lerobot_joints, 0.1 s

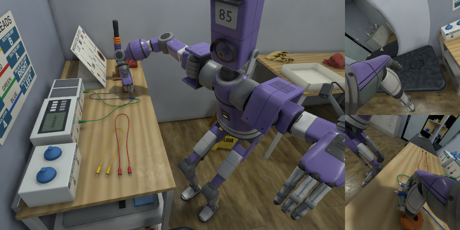R joints 121 107 -110 75 -51 85 77, 226 -565 801, -16 3 -99, 41 91 -4, 1, tips 18 35 106, 18 58 108, 6 44 66, -10 41 59. L joints 36 94 49 113 99 -103 26, 372 389 1165, 0 0 -100, -100 0 0, 96, tips 15 12 123, 21 -106 124, 4 -106 125, -13 -107 122. Torso joints 340. Base. Camera 728 386 1517, -52 -57 -64, -78 62 8
{"right_j1.pos": 120.7, "right_j2.pos": 106.7, "right_j3.pos": -110.2, "right_j4.pos": 74.8, "right_j5.pos": -50.6, "right_j6.pos": 84.6, "right_j7.pos": 76.9, "right_grip.pos": 1, "right_thumb_x.pos": 17.7, "right_thumb_y.pos": 34.5, "right_thumb_z.pos": 105.9, "right_index_x.pos": 18.4, "right_index_y.pos": 57.5, "right_index_z.pos": 107.8, "right_middle_x.pos": 6.3, "right_middle_y.pos": 44.2, "right_middle_z.pos": 66.1, "right_ring_x.pos": -10.0, "right_ring_y.pos": 41.3, "right_ring_z.pos": 58.5, "left_j1.pos": 35.9, "left_j2.pos": 93.8, "left_j3.pos": 48.9, "left_j4.pos": 112.7, "left_j5.pos": 99.0, "left_j6.pos": -102.7, "left_j7.pos": 26.2, "left_grip.pos": 100, "left_thumb_x.pos": 15.0, "left_thumb_y.pos": 12.0, "left_thumb_z.pos": 123.1, "left_index_x.pos": 21.1, "left_index_y.pos": -105.7, "left_index_z.pos": 124.2, "left_middle_x.pos": 4.0, "left_middle_y.pos": -106.2, "left_middle_z.pos": 125.3, "left_ring_x.pos": -12.6, "left_ring_y.pos": -106.9, "left_ring_z.pos": 121.5, "t1.pos": 339.5, "forward.pos": 0.0, "left.pos": 0.0, "turn_left.pos": 0.0}

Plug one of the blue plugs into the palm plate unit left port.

{"right_j1.pos": 119.8, "right_j2.pos": 107.4, "right_j3.pos": -104.4, "right_j4.pos": 79.8, "right_j5.pos": -57.3, "right_j6.pos": 88.1, "right_j7.pos": 74.9, "right_grip.pos": 0, "right_thumb_x.pos": 18.6, "right_thumb_y.pos": 43.2, "right_thumb_z.pos": 102.0, "right_index_x.pos": 20.4, "right_index_y.pos": 49.4, "right_index_z.pos": 103.3, "right_middle_x.pos": 6.3, "right_middle_y.pos": 44.2, "right_middle_z.pos": 63.1, "right_ring_x.pos": -10.0, "right_ring_y.pos": 41.7, "right_ring_z.pos": 56.3, "left_j1.pos": 35.9, "left_j2.pos": 93.8, "left_j3.pos": 48.9, "left_j4.pos": 112.7, "left_j5.pos": 99.0, "left_j6.pos": -102.8, "left_j7.pos": 26.2, "left_grip.pos": 100, "left_thumb_x.pos": 15.0, "left_thumb_y.pos": 12.0, "left_thumb_z.pos": 123.1, "left_index_x.pos": 21.1, "left_index_y.pos": -105.7, "left_index_z.pos": 124.2, "left_middle_x.pos": 4.0, "left_middle_y.pos": -106.2, "left_middle_z.pos": 125.3, "left_ring_x.pos": -12.6, "left_ring_y.pos": -106.9, "left_ring_z.pos": 121.5, "t1.pos": 339.3, "forward.pos": 0.0, "left.pos": -0.2, "turn_left.pos": 0.0}
